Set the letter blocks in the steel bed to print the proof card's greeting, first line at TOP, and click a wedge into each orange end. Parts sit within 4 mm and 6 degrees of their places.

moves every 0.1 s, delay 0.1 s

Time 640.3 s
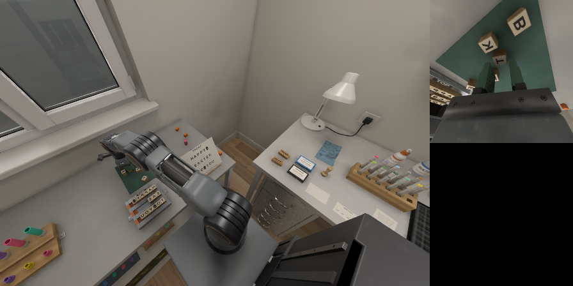C548 R380675358500600499464501593030e445588318

R500509499501500501500
R500511499
R500509500500499500489
R500507500
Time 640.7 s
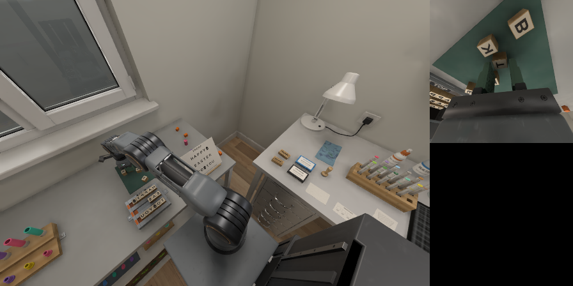C548 R380679357500600500464500593030e444589318

R500504500500500500500
hold
hold
hold
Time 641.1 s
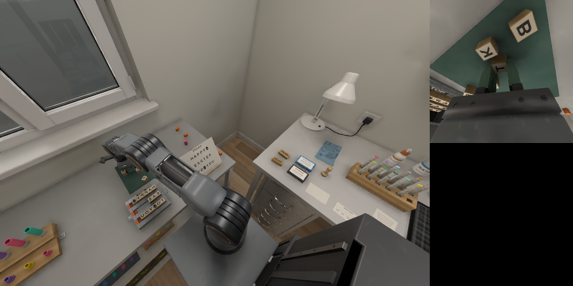C548 R380680357500600500463500593023e444591318

hold
R500493500
R500485500
R500479500
R501479499500501500500
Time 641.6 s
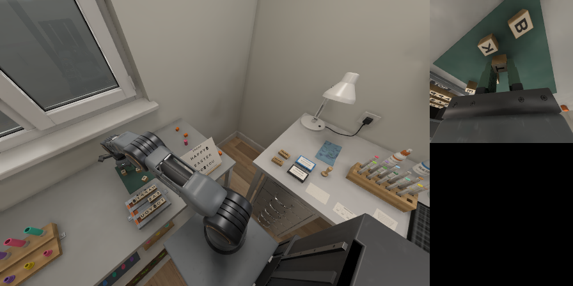C548 R379676357500600500463500593023e444589318

R503482496500506500500
R505486492500512499500
R509491486499522499500
R513495480499531499500
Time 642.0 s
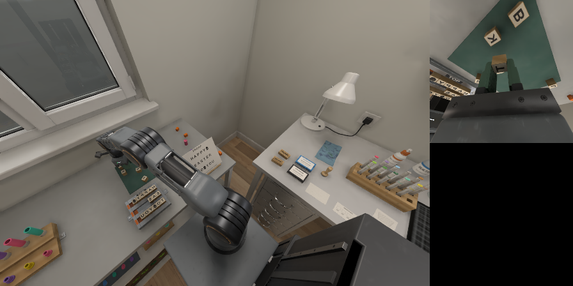C548 R381669355500600500477500597023e446582316

R517497476499538498500
R518499473499542498500
R519500471499544497500
R519499471499545497500
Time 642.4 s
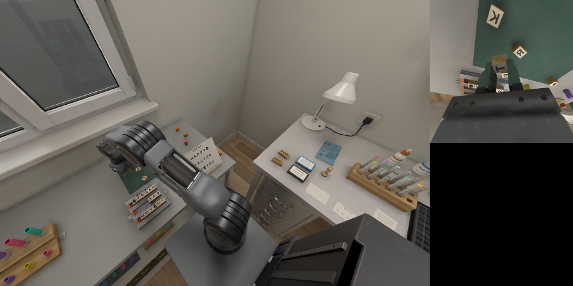C548 R389668344502600499536501593023e450572311

R519499471500545497500
R519499472500545497500
R519499472500545496500
R519500471500545496500
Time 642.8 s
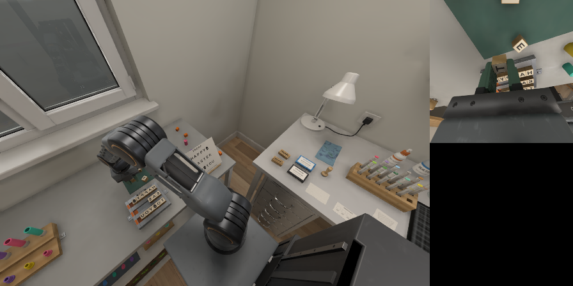C548 R397667331505600496587498549023e453563305

R519501471501545496500
R519501471501545496500
R519503471501545496500
R518506472502544495500
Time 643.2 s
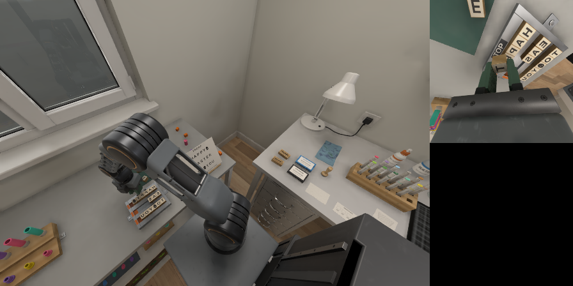C548 R406668318507600494598492482023e457557300

R516507476501538495500
R513507481501531497500
R509506487501521498500
R505504492501513498500
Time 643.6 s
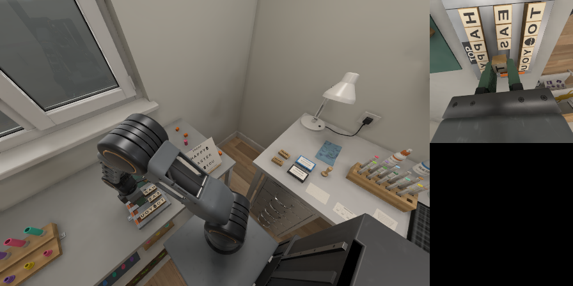C548 R413671308509599492574488434023e458555295

R502502497500506499500
R501500499
hold
R500500500500500500500
R500501500
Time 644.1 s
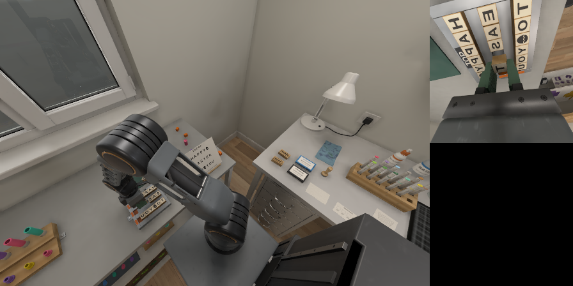C548 R414672306509599491569487429023e458555295

R501505501500500501500
R502509502
R502510502
R501508501
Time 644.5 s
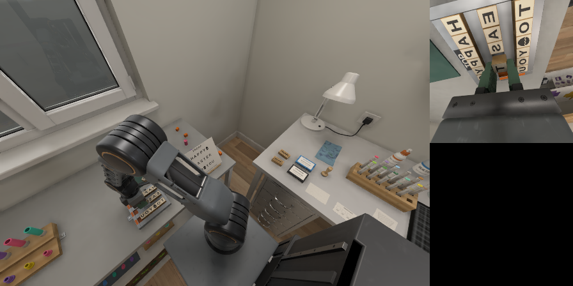C548 R414674307509599491569488428023e457555295

R500505501
R500504501
R499503501500501501500
R499502501501501502500
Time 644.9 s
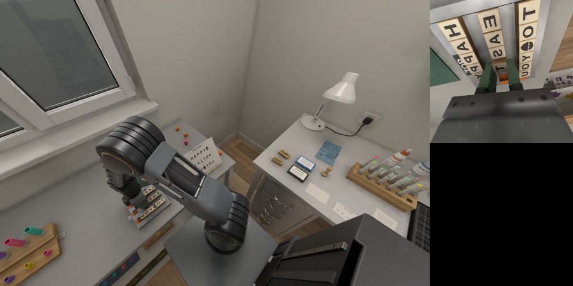C548 R414677307508599491569488428023e456557296

R500503501503500503500
R500504500505499504500
R501504500505500505500
R501504500505500505500
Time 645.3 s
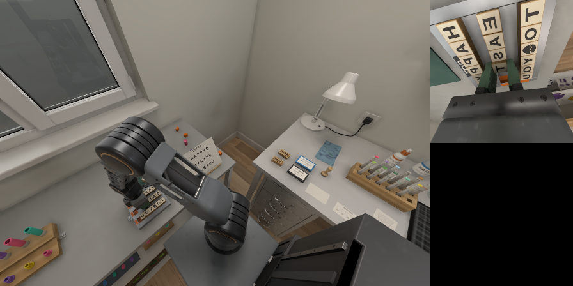C548 R414678307504600495569494428023e456557295

hold
hold
hold
R500500500500500500510
R500500500500500500507
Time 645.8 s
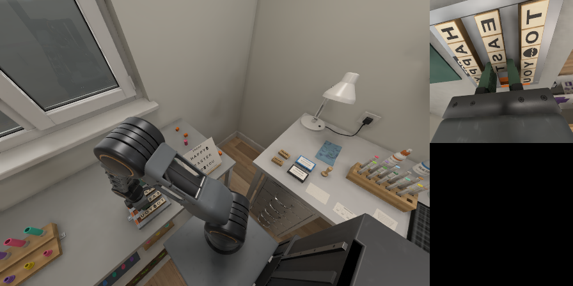C548 R414679307499600500569500428023e456556294

hold
hold
hold
hold
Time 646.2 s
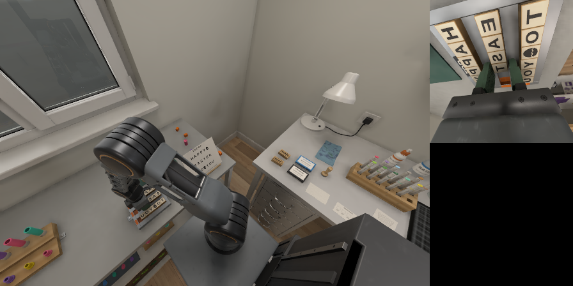C548 R414679307499600500569500428030e456556294

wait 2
R500493500
R500486500500499500500
R500484503500494500500
R499486507500488500500
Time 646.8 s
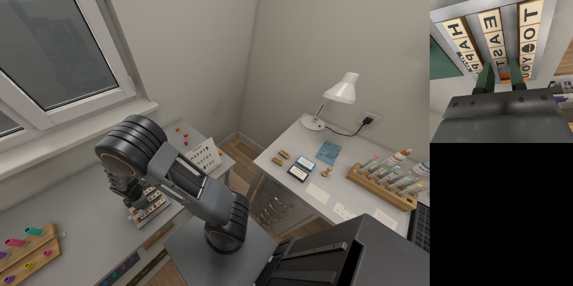C548 R414675307499600500570500429030e458554294

R497489513500478500500
R495493517500469500500
R494497521500462500500
R494499524500457500500
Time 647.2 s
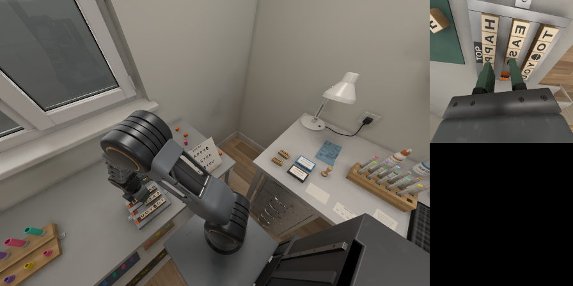C548 R413671314499600500592500461030e461553295

R494500525501455500500
R494500525501455500500
R493501525500454500500
R493502525500454500500
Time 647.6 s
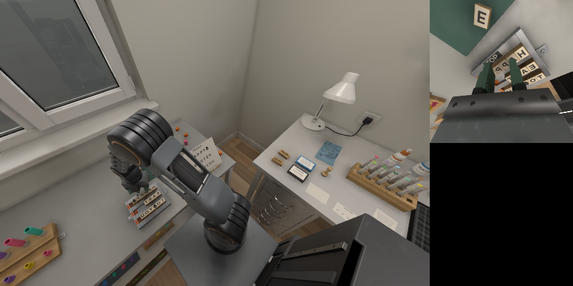C548 R410671325500600500596500528030e460555301

R493504525501455500500
R494506524501456500500
R495507521500461500500
R495507517500468500500
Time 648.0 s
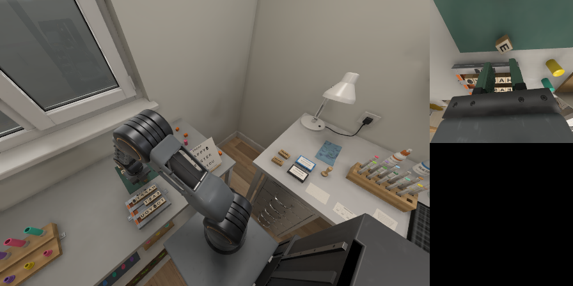C548 R407673335500600500557500582030e458560306

R497505512500478500500
R499503507500488500500
R499501503500495500500
R499501501
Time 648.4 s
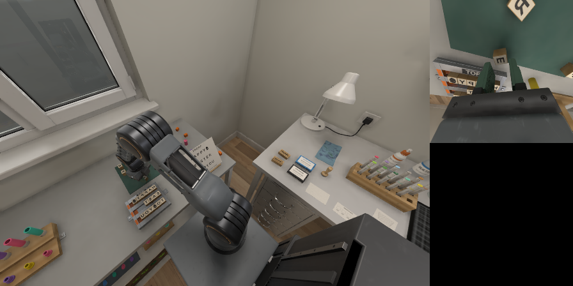C548 R406675340500600500531500595030e456563310

hold
hold
R501504500501499501500
R501508500
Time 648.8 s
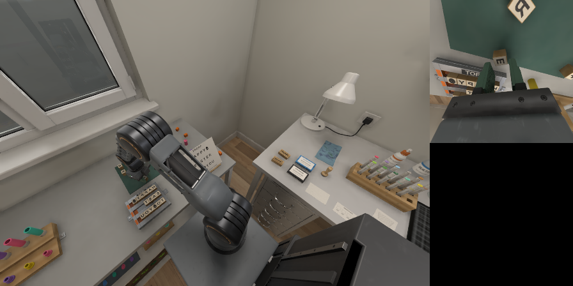C548 R406676340500600500530500595030e456564310

R501510499
R500510500500500500489
R500507500
R500503500
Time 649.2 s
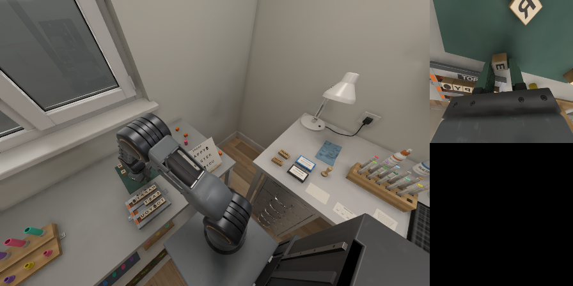C548 R406680340500600500529500596030e454566311

R500501500
hold
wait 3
R500493500
R500485500
